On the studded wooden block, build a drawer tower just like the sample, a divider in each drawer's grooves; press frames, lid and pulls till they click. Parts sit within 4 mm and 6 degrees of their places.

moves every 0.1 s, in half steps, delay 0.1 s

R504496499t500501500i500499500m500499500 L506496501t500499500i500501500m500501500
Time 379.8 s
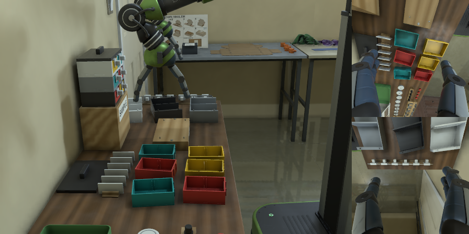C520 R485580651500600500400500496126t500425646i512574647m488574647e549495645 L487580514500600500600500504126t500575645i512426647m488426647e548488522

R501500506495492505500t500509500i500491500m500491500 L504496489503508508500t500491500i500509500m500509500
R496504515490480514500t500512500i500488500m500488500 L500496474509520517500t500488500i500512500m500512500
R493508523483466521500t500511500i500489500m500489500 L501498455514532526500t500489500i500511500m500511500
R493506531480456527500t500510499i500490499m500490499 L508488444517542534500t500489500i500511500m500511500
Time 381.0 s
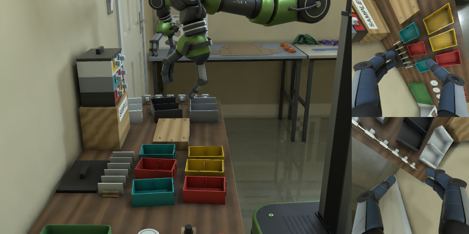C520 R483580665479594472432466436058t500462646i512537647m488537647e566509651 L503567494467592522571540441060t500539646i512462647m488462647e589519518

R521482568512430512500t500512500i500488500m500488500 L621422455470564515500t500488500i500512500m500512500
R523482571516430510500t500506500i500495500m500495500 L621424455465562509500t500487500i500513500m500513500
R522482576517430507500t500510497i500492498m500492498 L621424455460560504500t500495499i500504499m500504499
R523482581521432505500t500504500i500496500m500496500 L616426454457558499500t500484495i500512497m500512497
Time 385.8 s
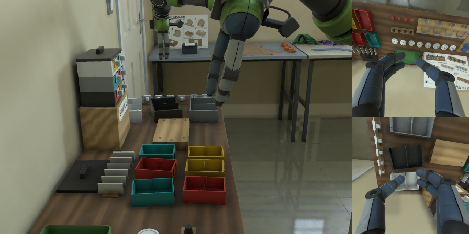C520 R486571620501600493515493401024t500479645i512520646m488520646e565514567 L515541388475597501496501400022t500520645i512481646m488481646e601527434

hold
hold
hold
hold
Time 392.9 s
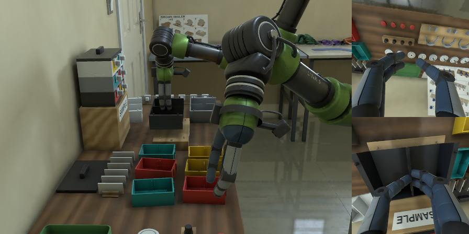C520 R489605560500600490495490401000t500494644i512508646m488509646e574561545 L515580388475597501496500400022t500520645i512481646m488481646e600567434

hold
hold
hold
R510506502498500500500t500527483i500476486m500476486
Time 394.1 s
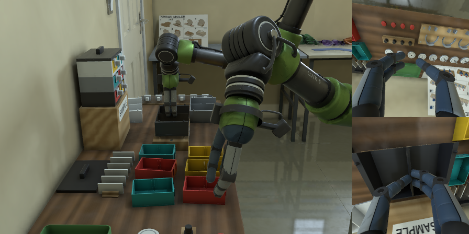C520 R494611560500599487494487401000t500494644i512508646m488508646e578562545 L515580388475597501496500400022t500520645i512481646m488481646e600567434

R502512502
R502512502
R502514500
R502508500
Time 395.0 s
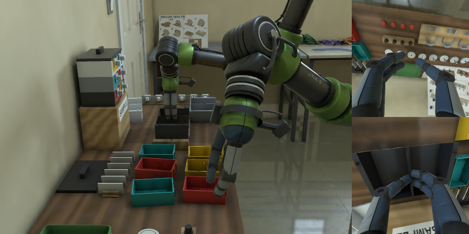C520 R494613560500599487494487401000t500494644i512508646m488508646e578562546 L515581388475597501496500400022t500520645i512481646m488481646e600567434

Rt500499500i500501500m500501500 L515534583501550492500
Rt500497500i500502500m500502500 L517540599498562490500
R502502500t500497500i500503500m500503500 L519544608498568490500
R502492500t500491500i500508500m500508500 L520548614498572490500
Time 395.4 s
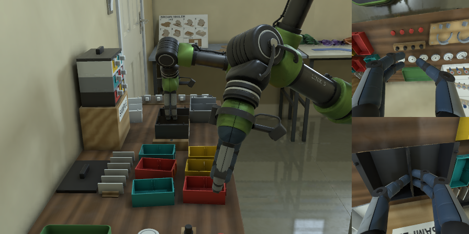C520 R494614560500599487494487401003t500491644i512511646m488511646e578562546 L517586401481598507470501405022t500520645i512481646m488481646e607567436

R502466500t500482501i500515500m500515500 L520548614498572490500
R505438503500500502500 L520548616496572490500
R517414518503500506500t500490501 L520548616496572490500
R534402537505502509500 L518548617495572493500
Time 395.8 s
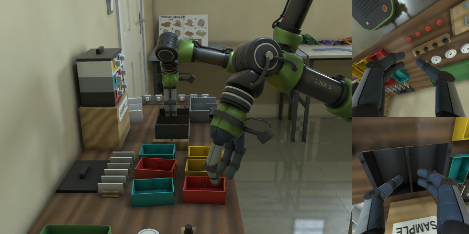C520 R494608560500599487494487401032t500475645i512524646m488524646e578562545 L520594419490599510436502424022t500520645i512481646m488481646e617565436

R556408560508502513500 L520548616495572493500
R573418578508502515500 L520548618495572493500
R585432590508502515500 L520548618493572493500
R588438596509502517500 L518550619493572495500
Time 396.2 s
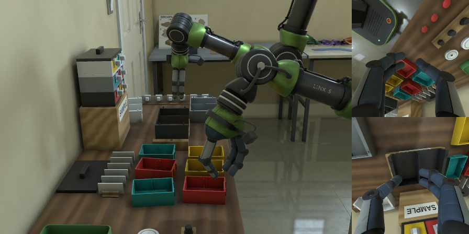C520 R502594569493599491494491401036t500473645i512526646m488526646e585564547 L523601437499600509411503454022t500520645i512481646m488481646e623564432

R588442598509502517500 L518552617491572497500
R590444597511502517500 L519554610491570497500
R590446597510504515500 L516558593493564497500
R587450592510504515500 L513558569494554499500
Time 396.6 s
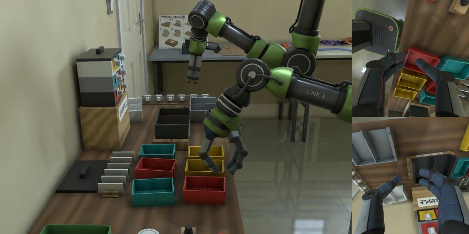C520 R515585585483598496494494400036t500473645i512526646m488526646e597566547 L526610455503600502400504491022t500520645i512481646m488481646e622564427

R575470579510502513500 L506544542496536499500
R561490565508502511500 L503526522498520500500
R539502541
R521502521
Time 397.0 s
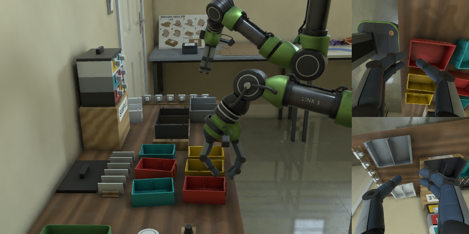C520 R526581598476597500493498400036t500473645i512526646m488526646e605567545 L527616462504600499401505511022t500520645i512481646m488481646e620565425

hold
R504500501502500502500
hold
hold
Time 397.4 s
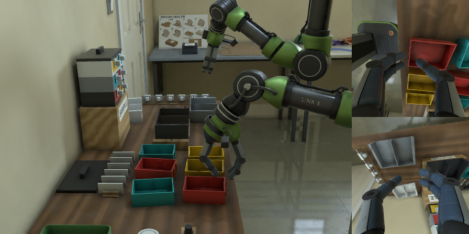C520 R528581599475597501493499400036t500473645i512526646m488526646e607567544 L527617462504600499401504512022t500520645i512481646m488481646e620565425

hold
R502498500 L506514497
L507530495502500500500
L507538495
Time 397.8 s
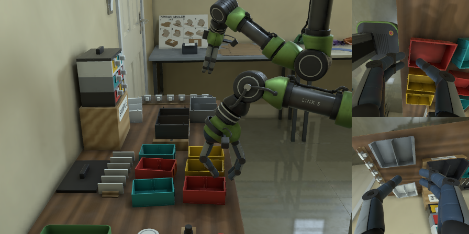C520 R528581600475597501493499400036t500473645i512526646m488526646e607567544 L527618462504600499401505512022t500520645i512481646m488481646e621564425

L506538497
L504534497
L504532499
hold
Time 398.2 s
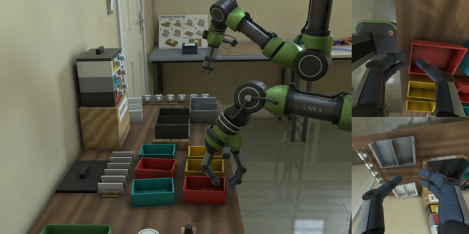C520 R528581600475597501493499400036t500473645i512526646m488526646e607567544 L528624462505600500401505512022t500520645i512481646m488481646e621564425

L502512500
hold
hold
hold
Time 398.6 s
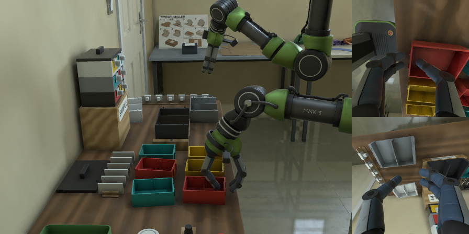C520 R528581600475597501493499400036t500473645i512526646m488526646e607567544 L528626462505600500401505512022t500520645i512481646m488481646e621564425

L502500498t500496500i500504500m500504500
L502502498i500505500m500505500
Lt500495500i500505500m500505500
Lt500495500i500505500m500505500
Lt500495500i500505500m500505500
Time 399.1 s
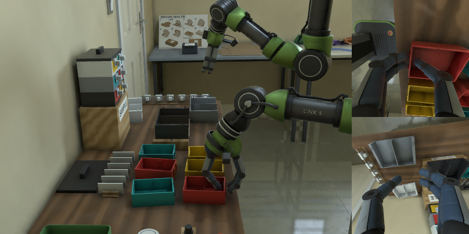C520 R528581600475597501493499400036t500473645i512526646m488526646e607567544 L528626462505600500401505512013t500516645i512486647m488486647e621564425

Lt500495500i500505500m500505500
Lt500495500i500505500m500505500
Lt500495500i500505500m500505500
Lt500499500i500505500m500503500
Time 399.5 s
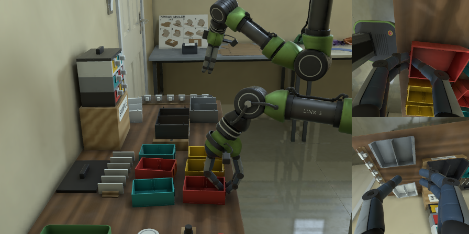C520 R528581600475597501493499400036t500473645i512526646m488526646e607567544 L528626462505600500401505512003t500510646i512491647m488491647e621564425

L502494500t500489495i500509496m500509496
L502470500t500478486i500517490m500518490
L501440504t500469479i500523486m500525486
L497410519m500523487
L494394537t500473482i500523487
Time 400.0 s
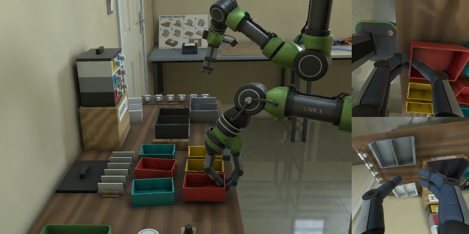C520 R528581600475597501493499400036t500473645i512526646m488526646e607567544 L528623462505600500401505512000t500507644i512493646m488493646e622564425

L486398569500498500500m500523487
L480414596
L476438617500496500500
L474456632
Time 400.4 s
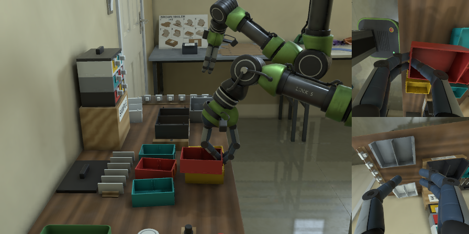C520 R528581600475597501493499400036t500473645i512526646m488526646e607567544 L526607471504600500401504511000t500507644i512493646m488493646e614566426

L473474638
L473484642500498500500
L473488642
L471490642500496500500
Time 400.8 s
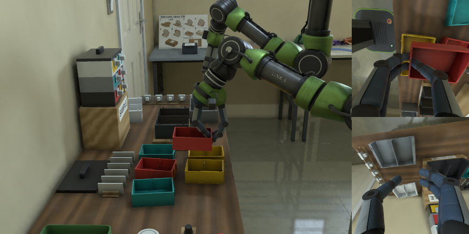C520 R528581600475597501493499400036t500473645i512526646m488526646e607567544 L521602492504600499401504510000t500507644i512493646m488493646e599567435

L471490642
L471492642
L473492642502498502500
L473492642502498502500
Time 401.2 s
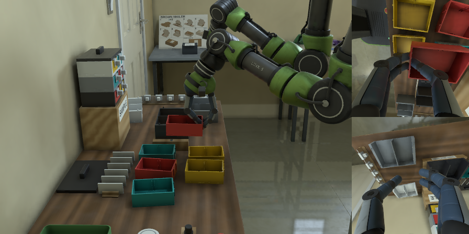C520 R528581600475597501493499400036t500473645i512526646m488526646e607567544 L516601517505600499400505508000t500507644i512493646m488493646e584563454

L473492638502496502500
L474494632
L477508613
L483520588
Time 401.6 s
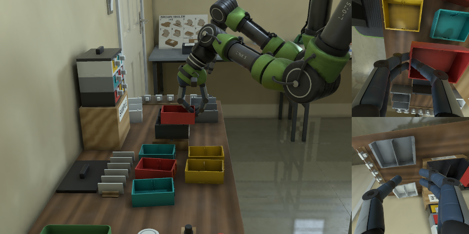C520 R528581600475597501493499400036t500473645i512526646m488526646e607567544 L511601539504600499400504506000t500507644i512493646m488493646e575555471

L492520552
L498512525
hold
hold
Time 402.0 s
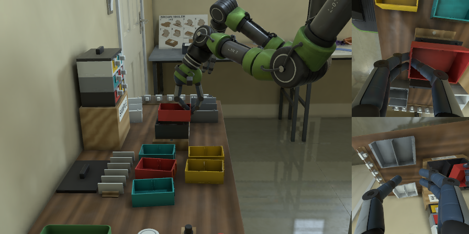C520 R528581600475597501493499400036t500473645i512526646m488526646e608567544 L509604548504600499400505506000t500507644i512493646m488493646e573552476

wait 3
Lt500474483i500524486
hold
L499496496
hold
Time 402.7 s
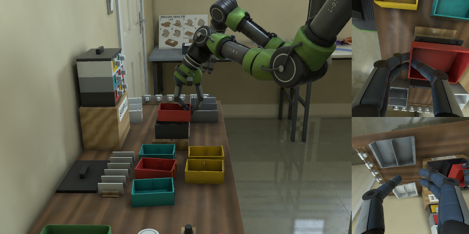C520 R528581600475597501493499400036t500473645i512526646m488526646e608567544 L509604548504600500400504506000t500507644i512493646m488493646e573552476

hold
L502498498
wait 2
L500500498510500496500
L497502496517500493500
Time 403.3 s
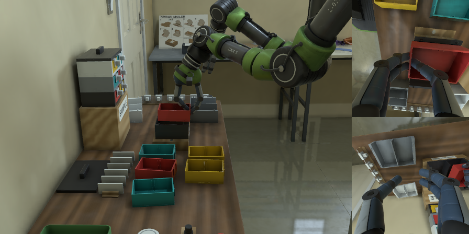C520 R528581600475597501493499400036t500473645i512526646m488526646e608567544 L509604548504600500400504506000t500507644i512493646m488493646e573552476

L495508497517500493500
L497512496
L501512496
L501508494
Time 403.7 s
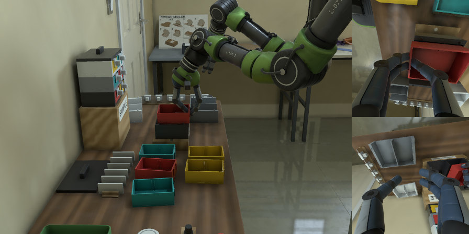C520 R528581600475597501493499400036t500473645i512526646m488526646e608567544 L508605548508599508400507507000t500507644i512493646m488493646e573554473

L502504498492500501500
L502504502484500500500
L503506506482500501500
L503508504t500474484m500524486
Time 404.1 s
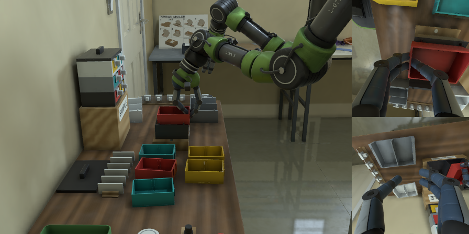C520 R528581600475597501493499400036t500473645i512526646m488526646e608567544 L508606548508600503400507506000t500507644i512493646m488493646e572553474

L502506502
hold
hold
hold
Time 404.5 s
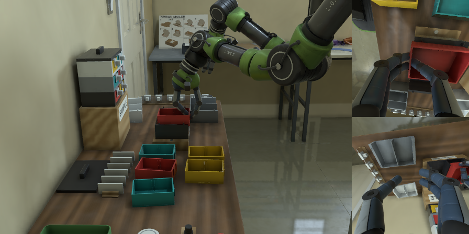C520 R528581600475597501493499400036t500473645i512526646m488526646e608567544 L508608548508600499400508506000t500507644i512493646m488493646e571551477

hold
L502512500
L502526498
L502536498
L502540498
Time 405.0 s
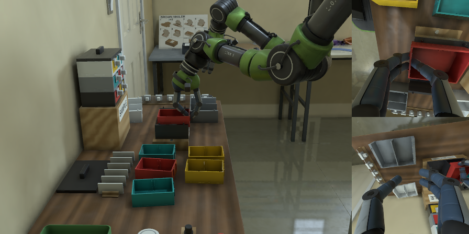C520 R528581600475597501493499400036t500473645i512526646m488526646e608567544 L508609549508600499400508506000t500507644i512493646m488493646e571551477

L500536498
L498528498
L494516499
L492506499
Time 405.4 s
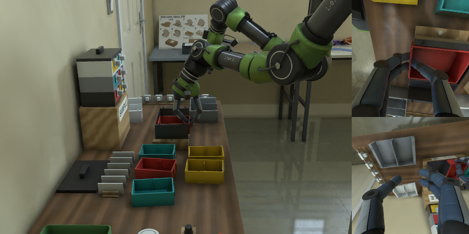C520 R528581600475597501493499400036t500473645i512526646m488526646e608567544 L508615549508600499400508506000t500507644i512493646m488493646e571551477

L494502499
hold
hold
hold
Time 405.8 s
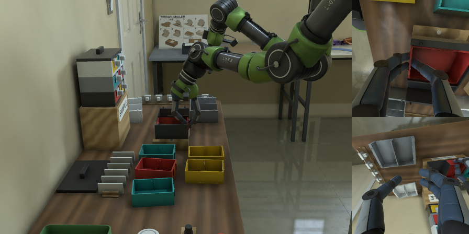C520 R528581600475597501493499400036t500473645i512526646m488526646e608567544 L507616549508600499400508506000t500507644i512493646m488493646e570550478

Rt500504500i500496500m500496500 L500498498t500481489i500519489m500518490
Rt500505500 Lt500493497i500507497m500507497
Rt500505500i500496500m500496500 Lt500501500i500499500m500499500
Rt500504500i500496500m500496500 Lt500502500i500498500m500498500
Rt500504499i500498500m500498500 Lt500503500i500497500m500498500
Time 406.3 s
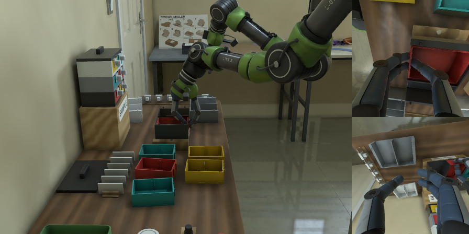C520 R528581600475597501493499400028t500478645i512523646m488523646e608567544 L507616549508600499400508506000t500508644i512492646m488492646e570550478

Rt500512495i500491497m500491497 L502498498t500504500i500497500m500497500
Rt500503499i500498500m500498500 L502492498t500506501i500494500m500495500
R503500493500498500500t500508497i500493498m500494498 L502480498i500494500m500494500
R503506469500490498500t500494503i500502502m500502502 L502456498i500497500m500496500
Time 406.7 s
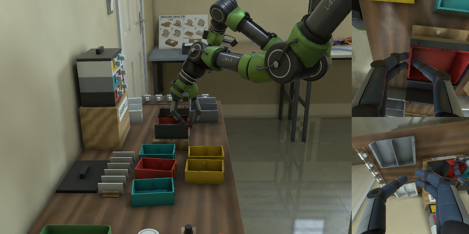C520 R528581600475597501493499400013t500486643i512517645m488517645e607567544 L507616549507600499400507506008t500513644i512488646m488488646e570550478

R503514441499478496500 L503432493
R502522411499466494500 L504412473502492502500t500501500
R503528390499458494500 L506404446504480501500
R503530378501454492500i500501500m500501500 L506420410506470501500
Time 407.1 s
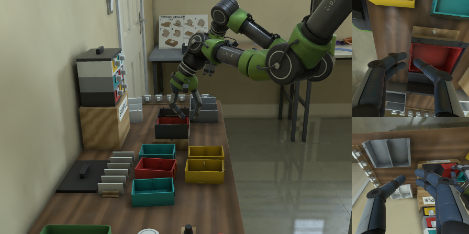C520 R528583593477597499502499400020t500481645i512518647m488518647e611567542 L507608548507600500400507505015t500516645i512484646m488484646e571551476

R503532374501452492500 L508442381506464501500m500501500
R502532372501450492500 L511462363504460501500
R502534372499450492500 L512472354504460501500
R504534372499450494500 L512476352504458501500
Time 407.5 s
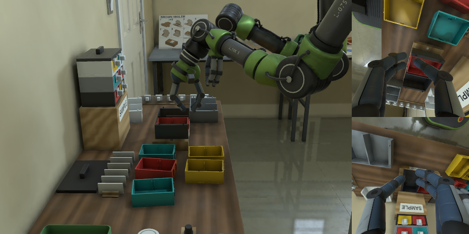C520 R528588573482598494527499404021t500480646i512519647m488519647e620566541 L508597532505600505401506488015t500516645i512485646m488484646e575557466

R504534372501450494500 L512480352504458501500
R504534370501450494500 L512480352505458503500
R504534370501450494500 L511480351503458504500
R502534370501450494500 L511480351503460504500
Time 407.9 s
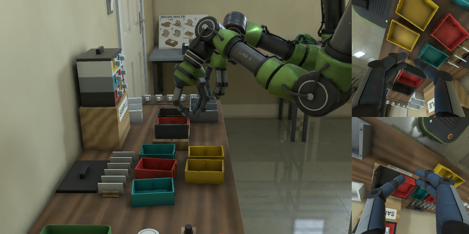C520 R528594553488599491552499415021t500480646i512519647m488519647e626565545 L509593510503600509406506466015t500516645i512485646m488485646e582563453

R502534370503450493500 L511480351503460504500
R502534370503452493500 L512480352503460504500
R502532370503452493500 L512480352503458506500
R502532370503452493500 L512480352503458506500
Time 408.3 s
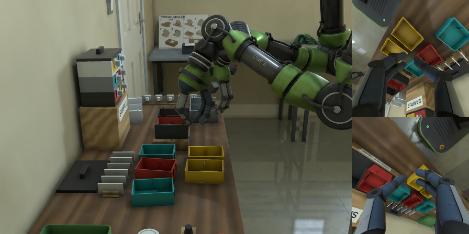C520 R529599533495599491573498432021t500480646i512519647m488519647e625565549 L510590486499599511416505447015t500516645i512485646m488485646e591566442

R502534370505450495500 L512480352503458506500
R502534370505450495500 L512480354501460506500
R502534370505450495500 L512480354501460506500
R502536372505450495500 L512480354501460506500
